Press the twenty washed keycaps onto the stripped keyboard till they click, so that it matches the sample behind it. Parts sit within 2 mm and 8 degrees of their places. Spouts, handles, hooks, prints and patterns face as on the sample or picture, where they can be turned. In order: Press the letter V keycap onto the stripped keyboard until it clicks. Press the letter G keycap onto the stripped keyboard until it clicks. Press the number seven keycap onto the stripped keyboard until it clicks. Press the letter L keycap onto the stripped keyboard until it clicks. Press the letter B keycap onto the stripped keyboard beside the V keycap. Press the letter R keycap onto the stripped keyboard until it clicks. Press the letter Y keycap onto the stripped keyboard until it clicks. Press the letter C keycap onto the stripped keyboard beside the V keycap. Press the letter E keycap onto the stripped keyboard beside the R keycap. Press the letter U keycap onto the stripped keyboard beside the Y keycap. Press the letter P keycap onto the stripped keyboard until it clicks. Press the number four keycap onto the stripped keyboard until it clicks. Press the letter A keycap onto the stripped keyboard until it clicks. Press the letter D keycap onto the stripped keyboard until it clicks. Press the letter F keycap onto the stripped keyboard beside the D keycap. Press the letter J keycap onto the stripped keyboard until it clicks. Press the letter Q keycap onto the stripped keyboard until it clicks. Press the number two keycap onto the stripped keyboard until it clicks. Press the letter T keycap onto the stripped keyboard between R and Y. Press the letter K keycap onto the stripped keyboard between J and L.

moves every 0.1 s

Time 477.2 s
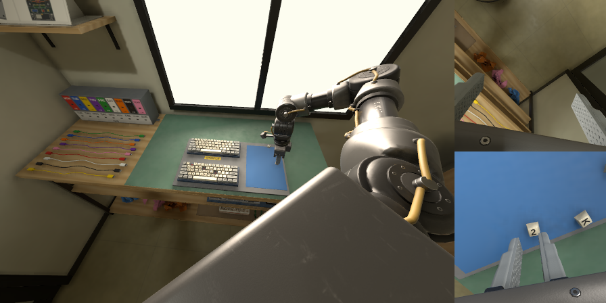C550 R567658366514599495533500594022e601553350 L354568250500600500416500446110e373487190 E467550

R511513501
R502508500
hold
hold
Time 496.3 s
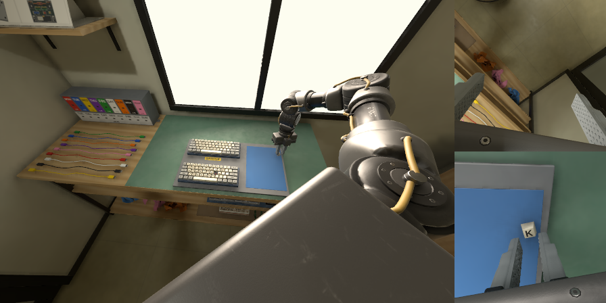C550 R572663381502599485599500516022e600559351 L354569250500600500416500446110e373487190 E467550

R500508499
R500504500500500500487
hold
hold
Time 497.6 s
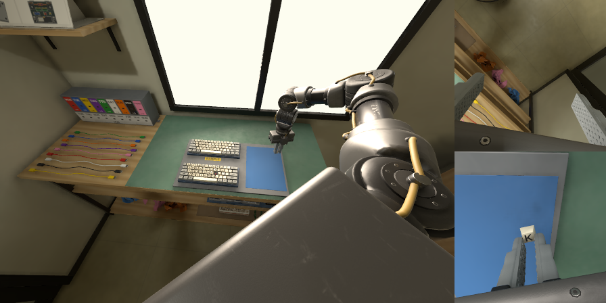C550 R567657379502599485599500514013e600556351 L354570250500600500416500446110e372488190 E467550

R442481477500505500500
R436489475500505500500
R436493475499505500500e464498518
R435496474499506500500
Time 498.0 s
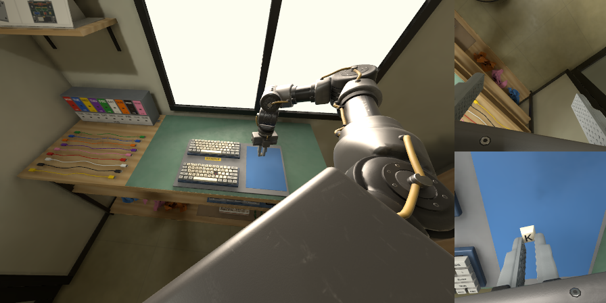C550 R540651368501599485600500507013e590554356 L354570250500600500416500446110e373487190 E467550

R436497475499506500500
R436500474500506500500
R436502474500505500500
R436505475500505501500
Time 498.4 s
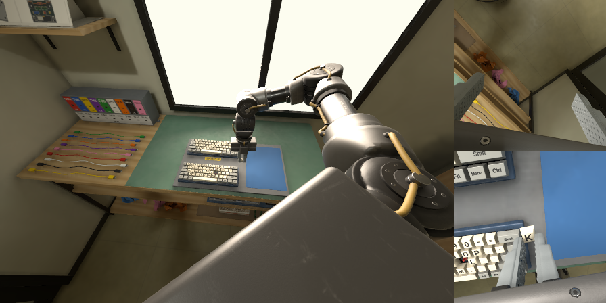C550 R515651358501599485600499499013e571556362 L354569250500600500416500446110e373487190 E467550

R436506475500506501500e444508507
R437507475500506501500
R441507477500505500500
R455509482500504500500
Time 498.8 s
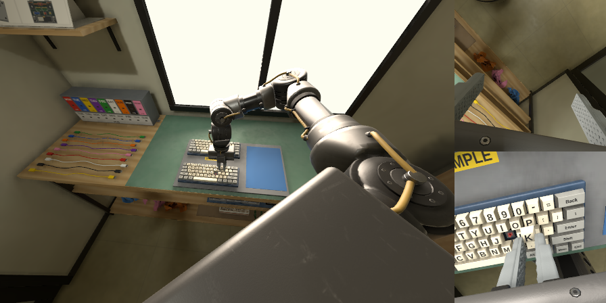C550 R491654349499599485600500492013e549560363 L354570250500600500416500446110e373488190 E467550

R470510489
R486510494
R495507498
hold
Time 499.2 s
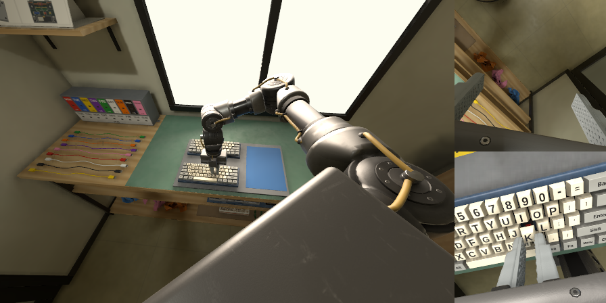C550 R485657347499599485600500491013e541564362 L354570250500600500416500446110e373488190 E467550

hold
hold
R501503500
R501505501500500501500
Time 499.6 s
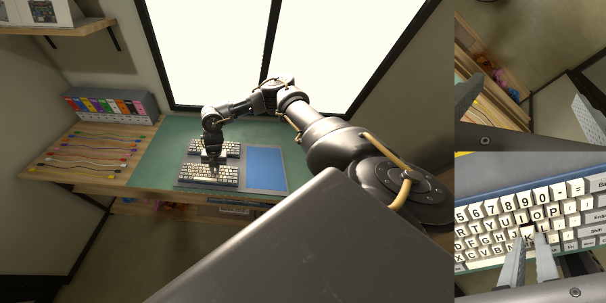C550 R485658347499599485600500491013e541564363 L354570250500600500416500446110e373488190 E467550

R501506501
R500504501
R500503500
R500501500501500500510
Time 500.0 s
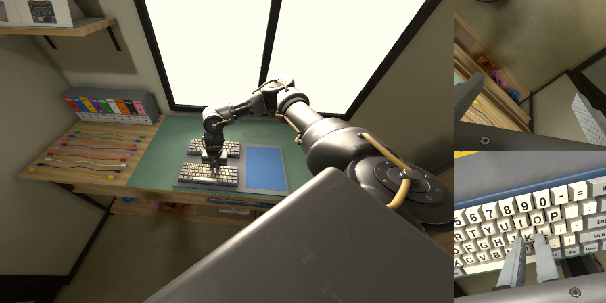C550 R485660347498599485600501491013e542565362 L354570250500600500416500446110e373488190 E467550

R500500499501500500505
R500500500500500500500
hold
R500500500
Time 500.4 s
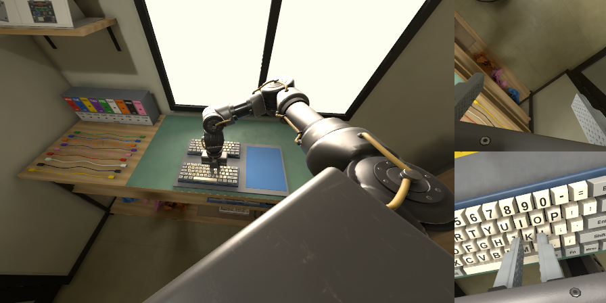C550 R485660347498599485600501491018e542566362 L354570250500600500416500446110e373488190 E467550

R500498499
R500496499500500499482
hold
hold
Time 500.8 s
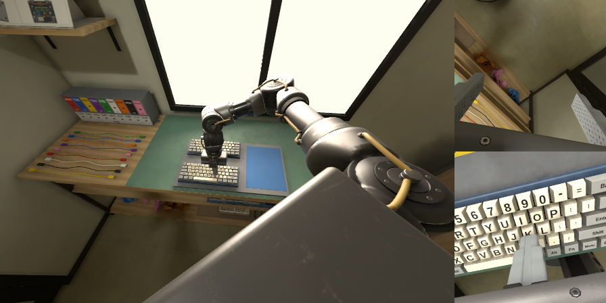C550 R485659347499599485600500490000e541565362 L354570250500600500416500446110e373488190 E467550

hold
R500501500
R500505500
R500510500
R500513500
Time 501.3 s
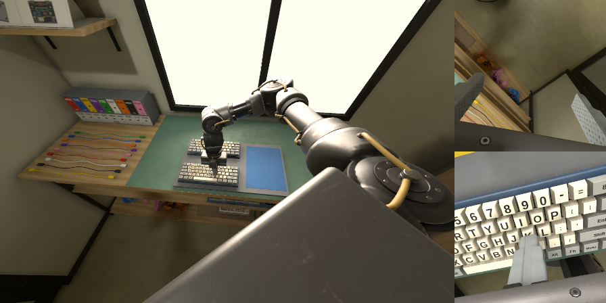C550 R485660347499599486600500491000e541566362 L354570250500600500416500446110e373488190 E467550

R500516500
R500516500
hold
hold
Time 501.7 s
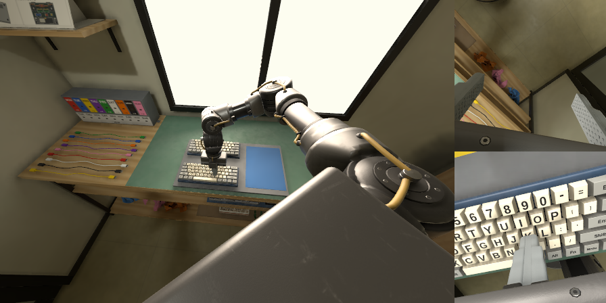C550 R485660348499599487600500491000e540566363 L354570250500600501416500446110e372488191 E467550

R500509500
R500502500498501500540
R500498500498501500540
R501494499499500501540
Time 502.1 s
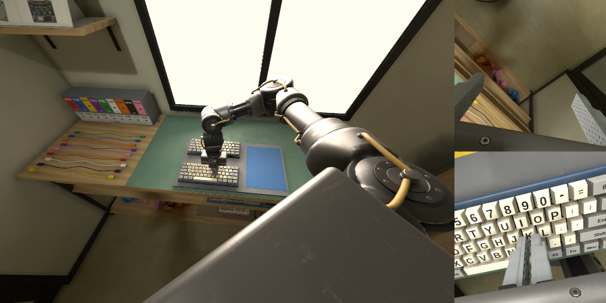C550 R485659347499599485599499490012e541566362 L354570249500600500416500446110e373488190 E467550

R503486498500500501540e505489502
R506476496500500500540e507482503
R512470493500500500540e511479504
R518467489500500500540e517474504
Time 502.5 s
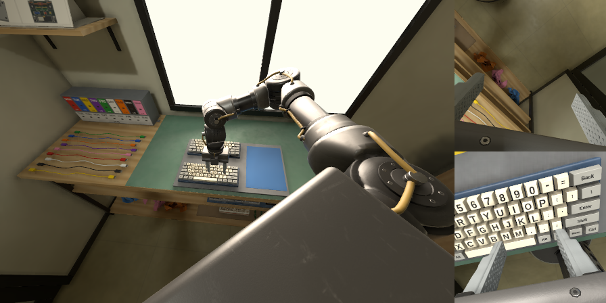C550 R489650345499599485600500490070e544560363 L354569250500600500416500446110e373487190 E467550

R526466486500500500540e524468503
R531465482500500500533e528468502
R534469479
R534473480e529477498
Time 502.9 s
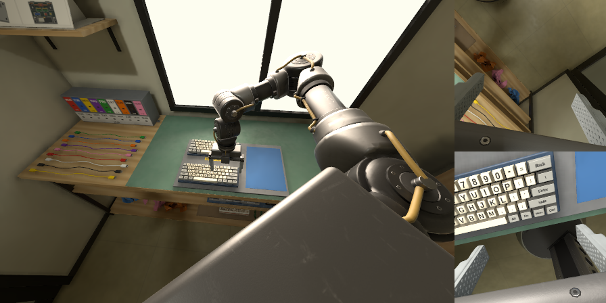C550 R500638338498599486599501490110e554549364 L354570250500600500416500446110e372488190 E467550

R527480484e523477498
R519487489e515482498
R509494494e507493499
R503498498
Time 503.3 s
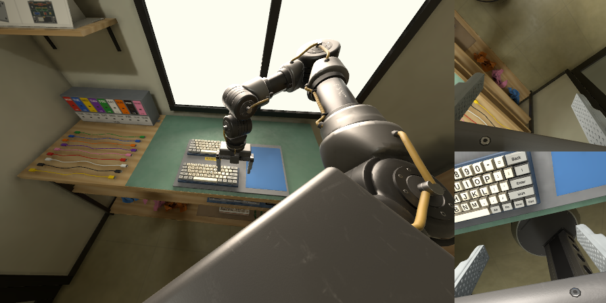C550 R507633334498599486599501490110e561542363 L354570250500600500416500446110e373488190 E467550

hold
hold
hold
hold
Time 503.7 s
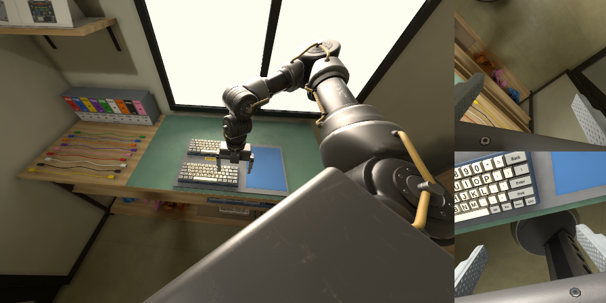C550 R507633334498599485599500490110e561542363 L354570250500600500416500446110e373488190 E467550

hold
hold
hold
hold
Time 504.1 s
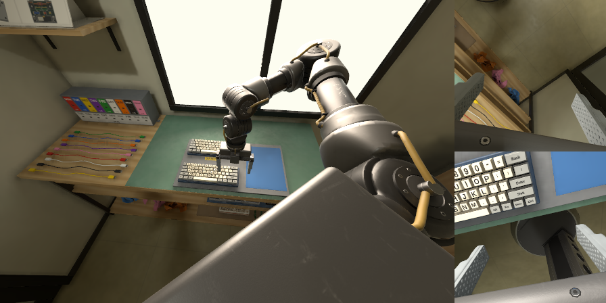C550 R507633334498599485599500490110e561542363 L354570250500600500416500446110e373488190 E467550

done
